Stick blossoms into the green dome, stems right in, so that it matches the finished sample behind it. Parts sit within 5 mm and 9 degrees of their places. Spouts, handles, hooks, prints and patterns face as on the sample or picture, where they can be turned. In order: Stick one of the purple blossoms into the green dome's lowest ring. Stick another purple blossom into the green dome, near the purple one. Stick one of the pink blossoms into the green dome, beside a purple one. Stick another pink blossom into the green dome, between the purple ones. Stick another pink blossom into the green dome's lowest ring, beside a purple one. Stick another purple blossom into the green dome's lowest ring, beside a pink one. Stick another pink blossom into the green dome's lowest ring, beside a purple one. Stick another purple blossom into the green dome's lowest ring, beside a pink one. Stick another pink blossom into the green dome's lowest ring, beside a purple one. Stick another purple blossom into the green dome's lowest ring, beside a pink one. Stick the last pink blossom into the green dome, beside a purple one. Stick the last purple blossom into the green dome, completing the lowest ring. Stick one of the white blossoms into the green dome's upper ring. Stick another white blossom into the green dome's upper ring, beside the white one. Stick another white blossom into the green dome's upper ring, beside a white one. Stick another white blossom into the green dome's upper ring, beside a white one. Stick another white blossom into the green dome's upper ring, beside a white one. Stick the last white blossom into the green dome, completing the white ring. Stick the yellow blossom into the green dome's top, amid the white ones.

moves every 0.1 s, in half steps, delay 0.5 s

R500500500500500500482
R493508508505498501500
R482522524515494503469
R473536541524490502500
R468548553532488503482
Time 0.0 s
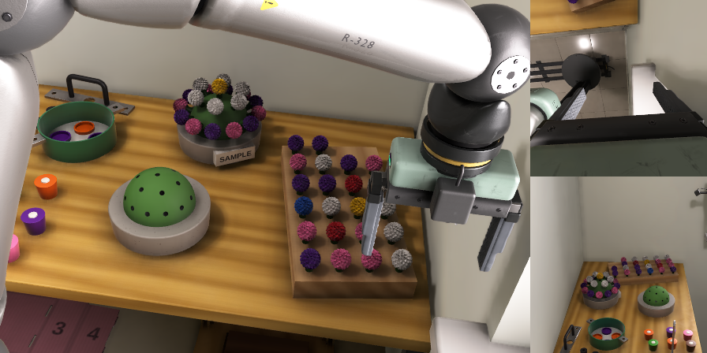C539 R546613358500600500599500484110e461533337

R466556561536488502500
R464562567537488504482
R464568569536488502500
R464570574538488501500
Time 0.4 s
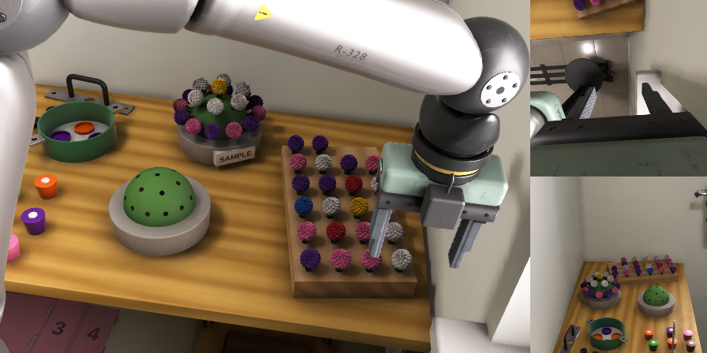C539 R543617363498599511599503489074e460532336

R466568573538488499500
R466566570538488499500
R469564566537490500500
R474556559537490497500
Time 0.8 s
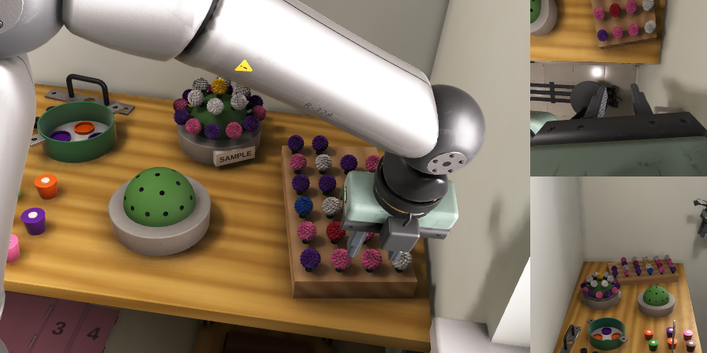C539 R535631378494593537600507500038e462533336

R478546550535492496500
R482536538529494497500
R489522525518496499500
R494508510509498499500
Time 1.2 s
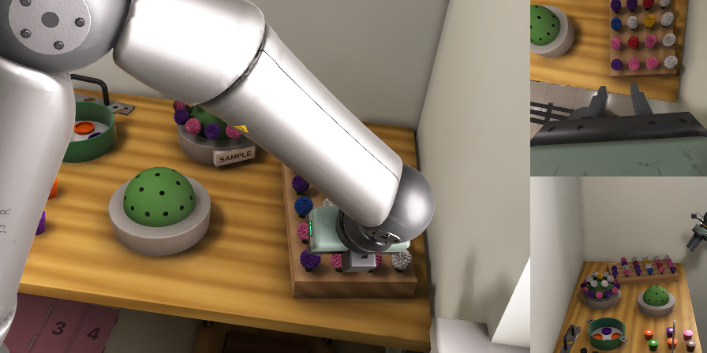C539 R527646393490579561599505510038e471537337

hold
R500500500
hold
R504516511
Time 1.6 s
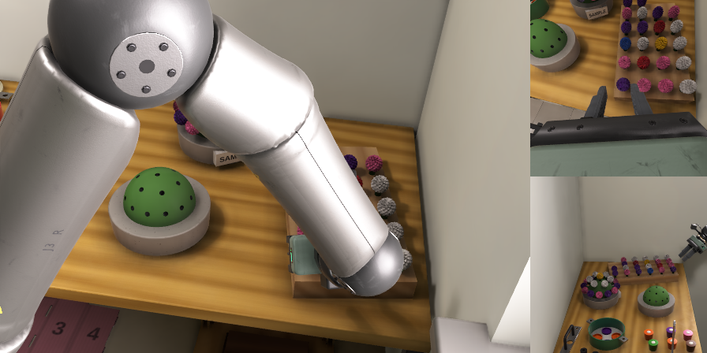C539 R524654402488565575599500515038e482542337

R510538529
R508552534
R502552527
R498542520
R498532517
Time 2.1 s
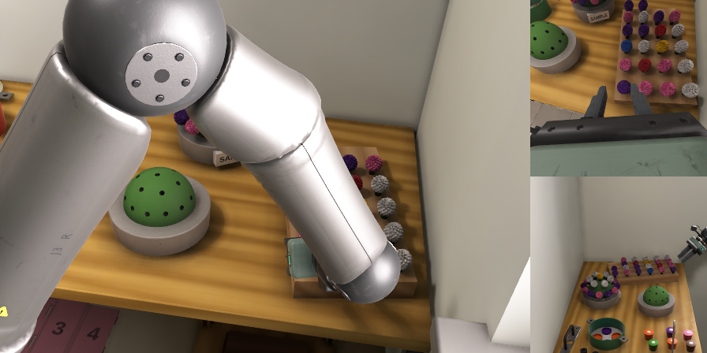C539 R524654402488564576599500516038e484544337

R499522510
R500512504500500500483
R499504503
R498502501
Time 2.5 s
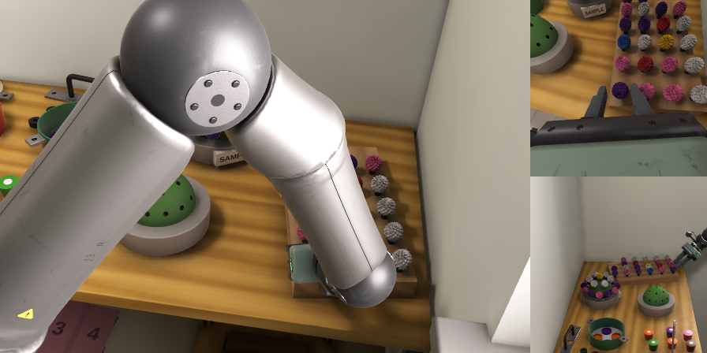C539 R525665409488564576599500516038e492551341

hold
R500496500
R499482498
R499466498
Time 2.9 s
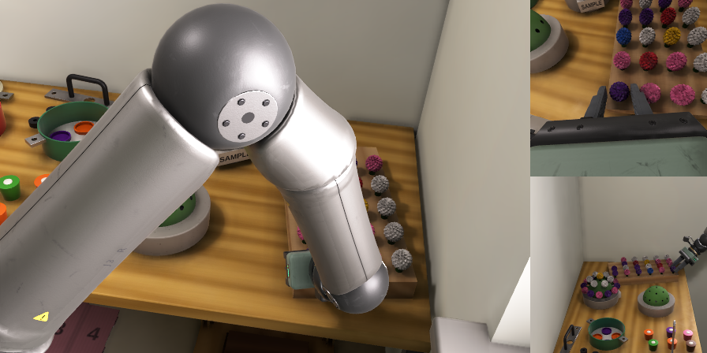C539 R524669411488564576599500516030e495553342

R500452500499500498496
R501442502
R489444513496500500500
R472454532490498499500
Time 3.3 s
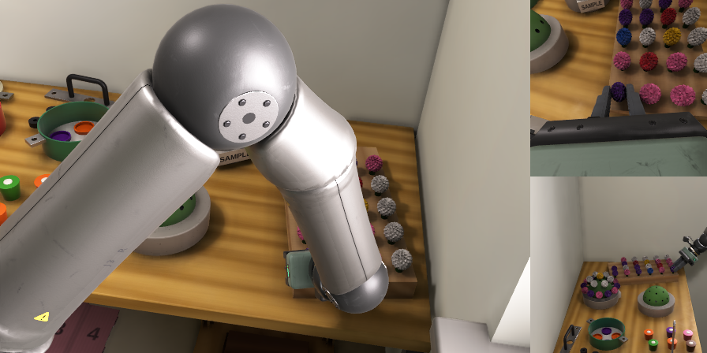C539 R524668411488564576599500516024e493552342

R456464553481498495500
R447472568472498491500
R439480574468498488500
R436486578466498489500
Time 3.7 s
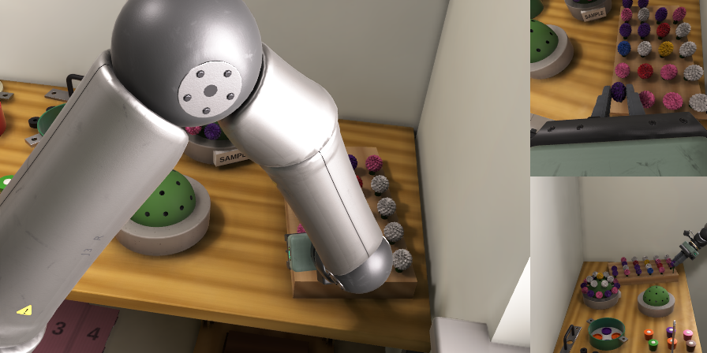C539 R524657411488565575599499516024e484545341

R436488578467498491500
R434492577467496491500
R433496576465496492500
R433498576465498492500
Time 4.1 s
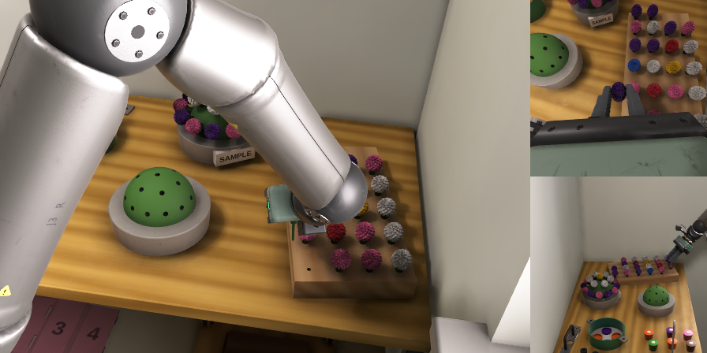C539 R514650424490577563598498518024e470539348

R430498575467498491500
R427500574467496491500
R426506572465496492500
R425512571465496492500
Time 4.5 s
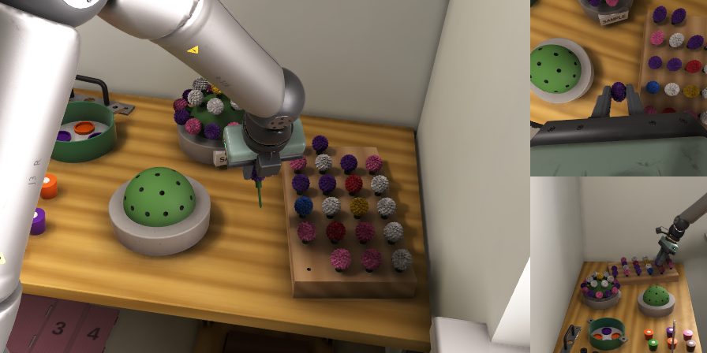C539 R499648441495591541598496522024e458539362

R424518564465496492500
R422524557466496494500
R420532546466496494500
R422538533466496494500
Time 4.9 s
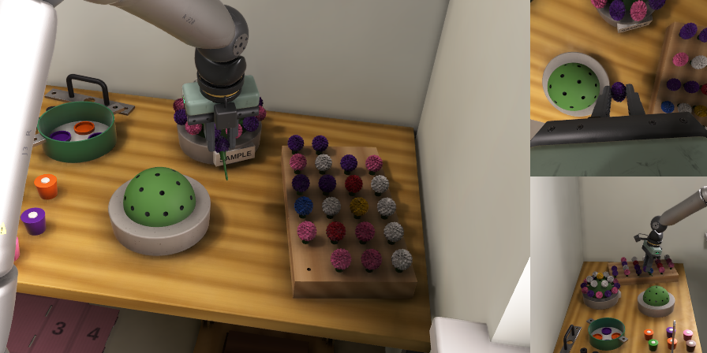C539 R484647457500599517597495525024e447547380

R431540517472498495500
R443540505479498496500
R462528499489498497500
R484512500
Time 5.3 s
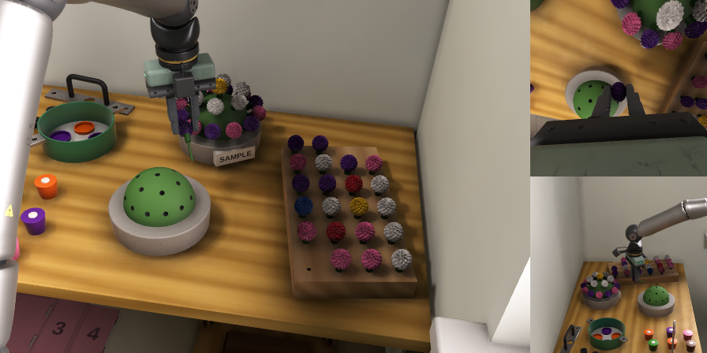C539 R467652471506599490596497529024e439562398

hold
R500500500499500503500
hold
hold
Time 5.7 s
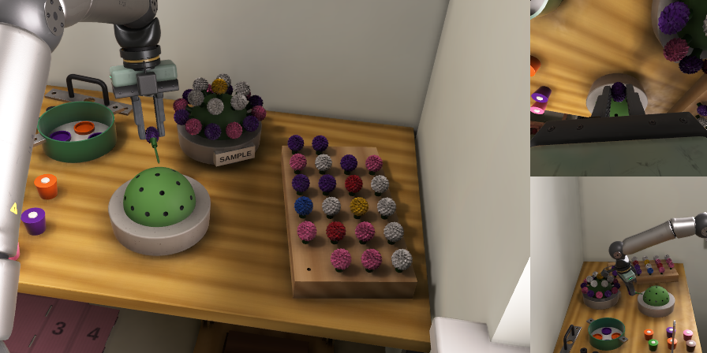C539 R453660474510595471595499531024e432574407

R503504494
R507510484
R509512476
R508512474
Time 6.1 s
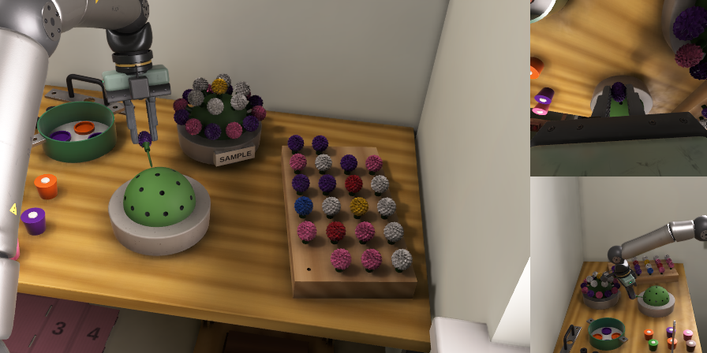C539 R452661474510595470595500532024e433575407

R509514472
R512516465
R512514465
R511512471
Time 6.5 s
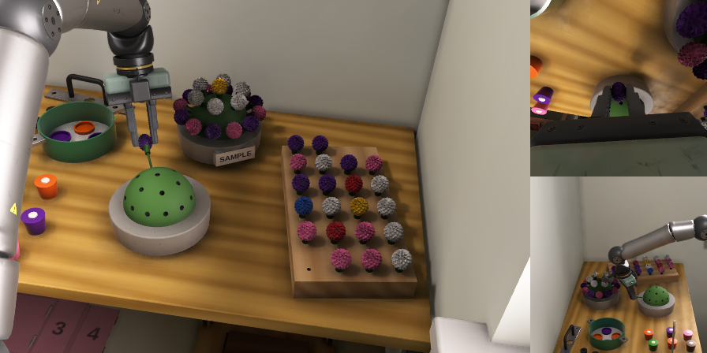C539 R453662472510595470595500532024e433573406

R507510480
hold
hold
R502504496497500499515
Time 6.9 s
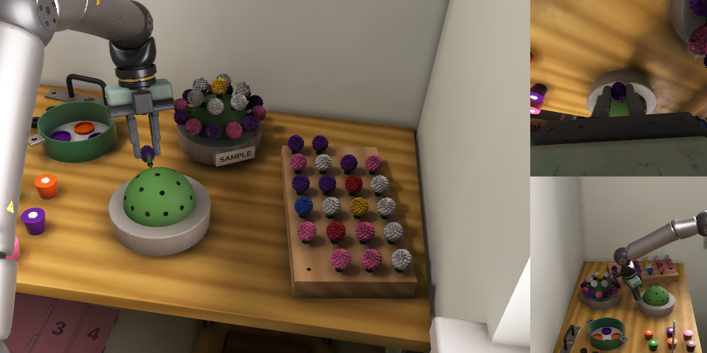C539 R455665466509595471595500532023e433568403

R500502500
R501498502
R498488504
R497468506
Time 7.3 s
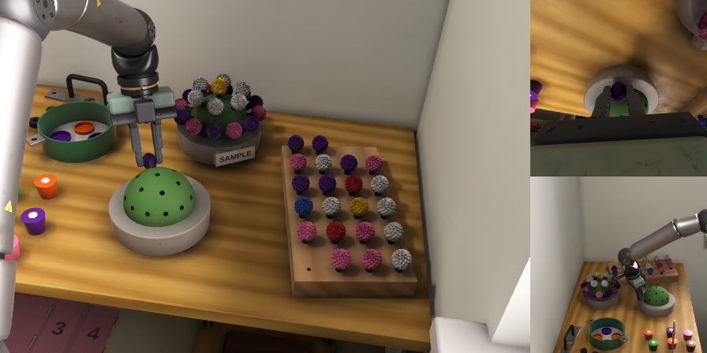C539 R455666463510595471595500532023e433567402

R500450512
R516452516505498504500
R537468520509494508500
R557482523515488514500
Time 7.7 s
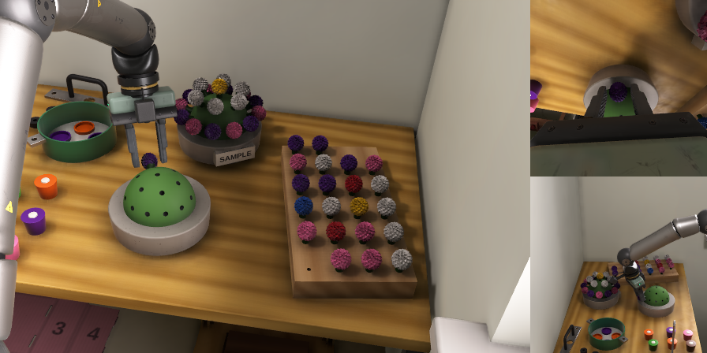C539 R455665464510595470595500532038e433568402

R570488525521484520500e551492489
R582494527524484521500e561498490
R590500529524484518500
R598504529526484517500
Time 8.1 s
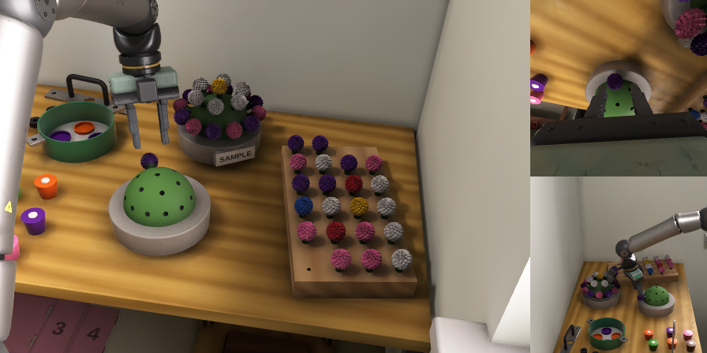C539 R459656467507596474594502534038e436565401

R600506530527482519500
R602510529526482517500
R602512529528484516500
R597510528528484516500
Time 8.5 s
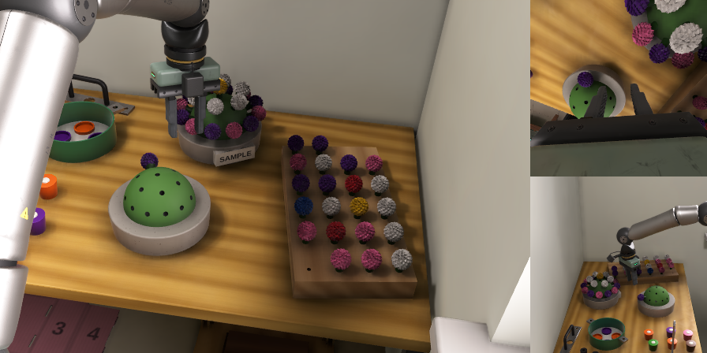C539 R477654473495599491588509546038e450565399

R594512527529484514500
R586514525529484514500
R575512522528484512500
R560514516524488509500
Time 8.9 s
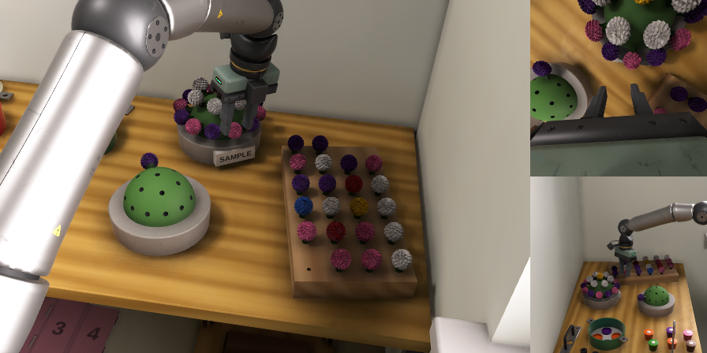C539 R499656479482598509580509559038e469573397

R542512513517494506500
R523506508508498502500
hold
R500502500500500500500
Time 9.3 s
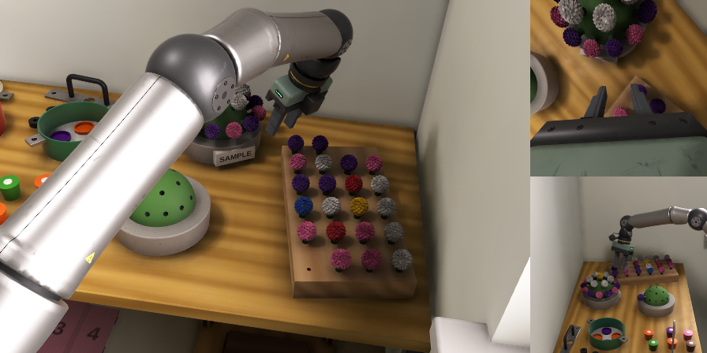C539 R518658485470592526571504570038e486588396

hold
R500504500
R495522503
R491540508
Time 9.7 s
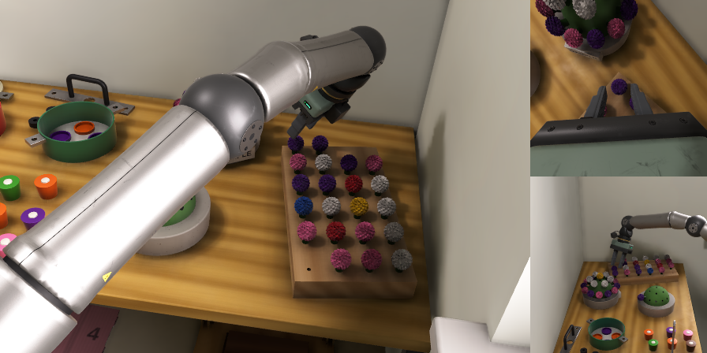C539 R524660487466588532569500573038e491596395

R492542509
R494530506
R497518502
R498510501500500500483
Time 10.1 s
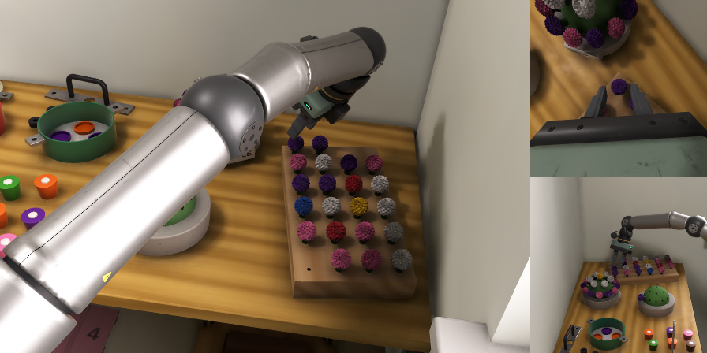C539 R524662487466588532569500573038e491596396

R498504501
hold
R500498500
R500492500
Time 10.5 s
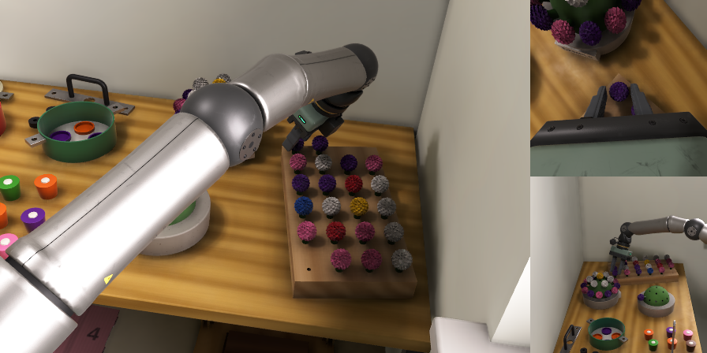C539 R522669488466588532569500573038e491600397

R500474500
R500458500500500500495
R500446500
R497442499
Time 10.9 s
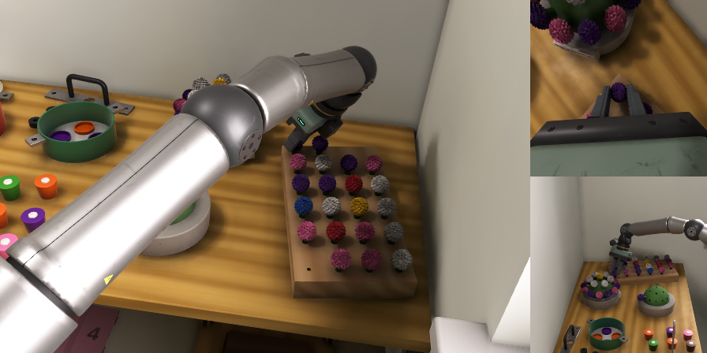C539 R522670488466588532569500573025e491600397

R483448494499496494500
R465460488496492486500
R446468483492488477500
R436474477489486472500
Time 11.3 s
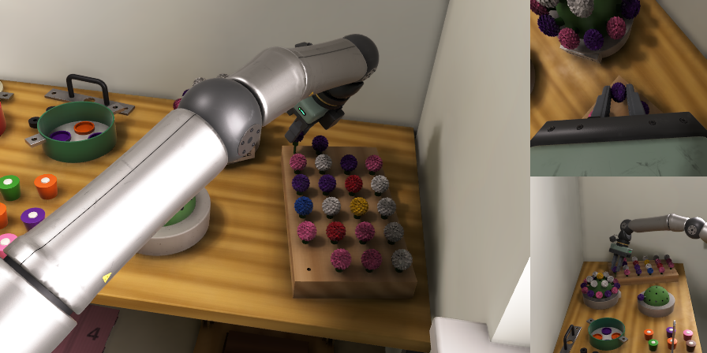C539 R522661488466588532569500573024e490596396

R424478472488484470500
R418482469487482469500
R410486468487482469500
R405488467485484470500
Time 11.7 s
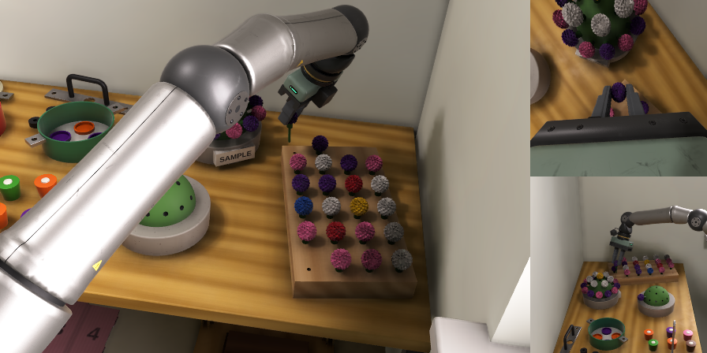C539 R515652486473592528565496576023e483581394

R402490466483484471500e403452491
R403492468481482472500
R400496467481482472500
R402498466480482473500
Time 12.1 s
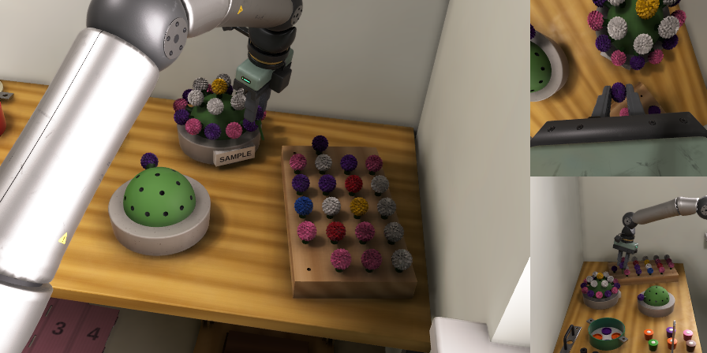C539 R497648479493598517552489585023e465563391

R402500466480484473500
R402504466478484474500
R406508464479484475500
R411516466477484476500
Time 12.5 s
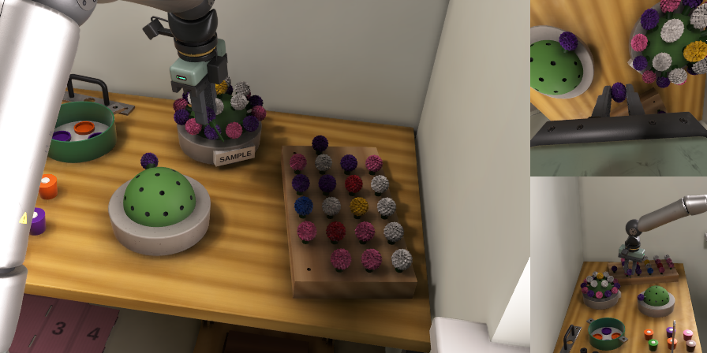C539 R475646472514599504538490592023e445553389

R422526464474484476500
R429532465474484476500
R442540464475486477500
R456544463475486477500
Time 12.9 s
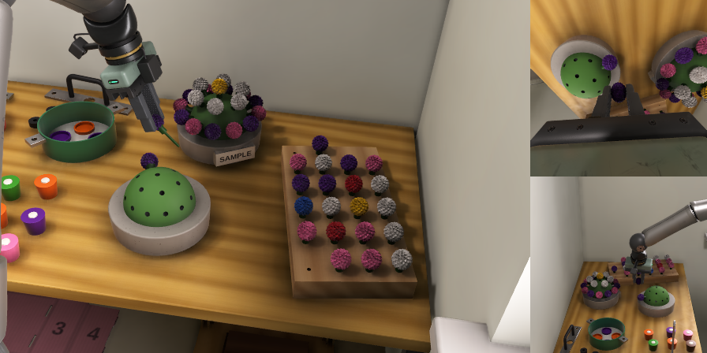C539 R454647464534594492525499597023e429552388

R469546467478490482500
R480540473487494489500
R491522484493496495500
R497506495
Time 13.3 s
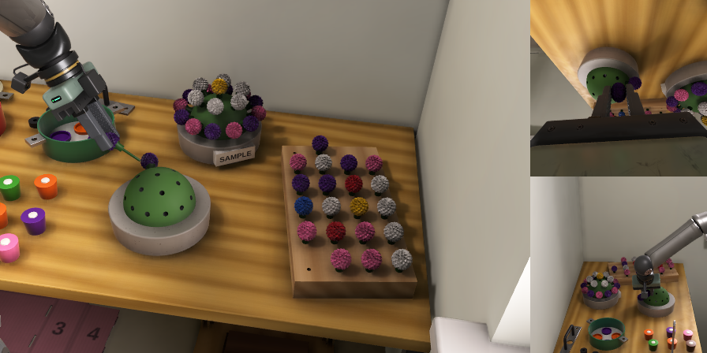C539 R438654456552583481514514598023e416557391

hold
R500500500
hold
R506502499
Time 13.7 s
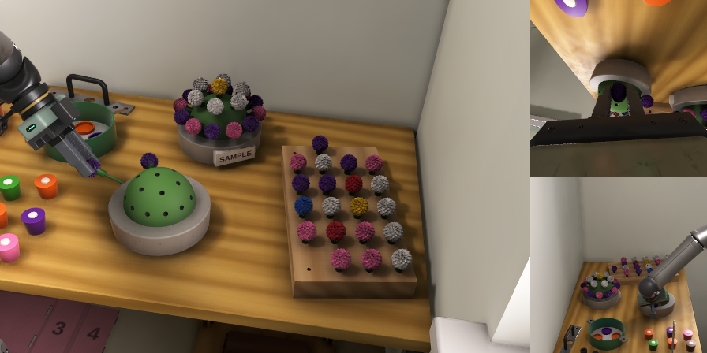C539 R433662450561575475510524596023e409563395

R515504498
R523508496
R527510494
R531512494
R537514492
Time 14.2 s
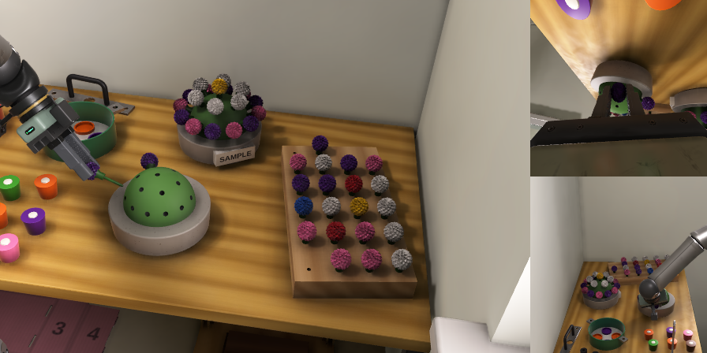C539 R434662450561575475510524596023e409563395

R535514493
R528512493
R519508496
hold
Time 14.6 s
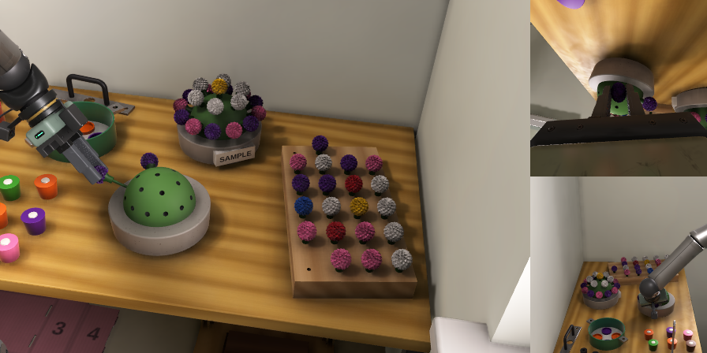C539 R438664449561575475510524597023e411562395

hold
R504502500500500500515
R500500500
R498498501
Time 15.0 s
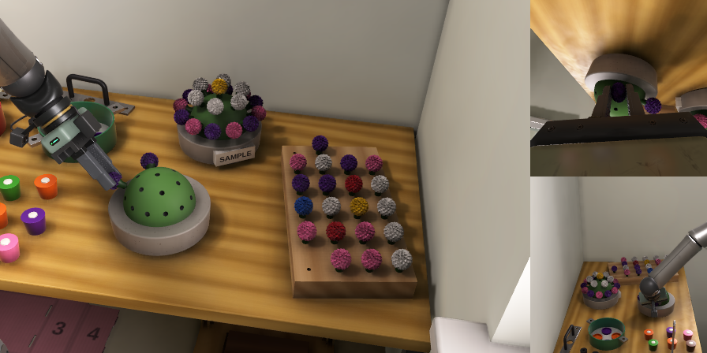C539 R443666448561575475510524597023e413562395

R492490502
R483472507
R480456509
R494454506499498505500
R520462498499498514500
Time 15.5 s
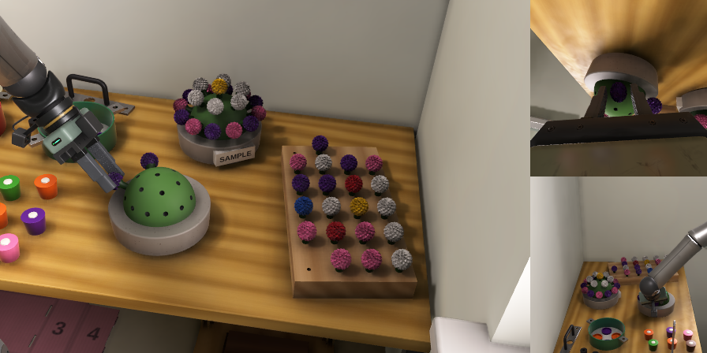C539 R443666448561575475510524596038e413562395

R546468492498496524500e545462474
R562474487497494532500
R574478485497494534500
R586482481496492537500
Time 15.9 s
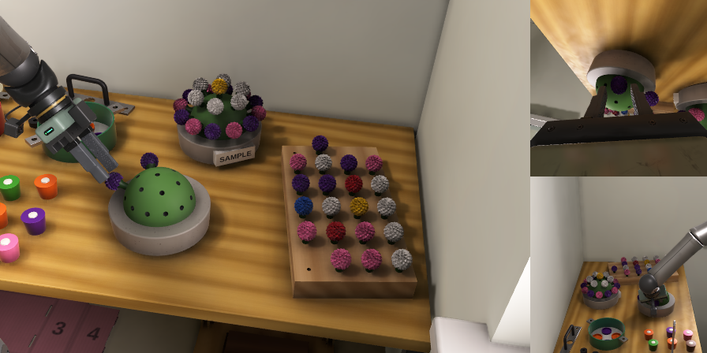C539 R440659450561576475509524597038e414559393

R593488477498492536500
R596496475499492535500
R595502473499492535500
R599506471499492535500
